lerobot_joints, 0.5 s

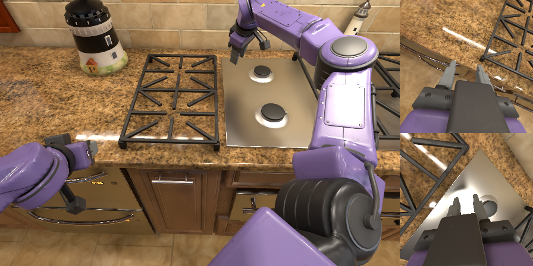R joints 125 68 46 57 76 83 134, 555 -667 99, 26 -19 -95, 10 -97 22, 32. L joints 123 20 64 114 47 55 -111, 519 -58 123, 64 -35 -68, -48 -88 0, 48. Torso joints 744. Camera 106 -53 542, 47 -44 -76, -69 -73 0
{"right_j1.pos": 124.7, "right_j2.pos": 67.7, "right_j3.pos": 46.1, "right_j4.pos": 56.6, "right_j5.pos": 76.0, "right_j6.pos": 83.2, "right_j7.pos": 133.6, "right_grip.pos": 34, "left_j1.pos": 123.0, "left_j2.pos": 19.9, "left_j3.pos": 63.5, "left_j4.pos": 114.1, "left_j5.pos": 47.4, "left_j6.pos": 55.5, "left_j7.pos": -111.2, "left_grip.pos": 52, "t1.pos": 743.7}

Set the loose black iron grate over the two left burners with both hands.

{"right_j1.pos": 123.3, "right_j2.pos": 60.5, "right_j3.pos": 45.3, "right_j4.pos": 59.0, "right_j5.pos": 75.2, "right_j6.pos": 84.6, "right_j7.pos": 126.1, "right_grip.pos": 34, "left_j1.pos": 105.7, "left_j2.pos": 28.1, "left_j3.pos": 63.6, "left_j4.pos": 111.7, "left_j5.pos": 15.3, "left_j6.pos": 32.8, "left_j7.pos": -102.2, "left_grip.pos": 52, "t1.pos": 743.7}
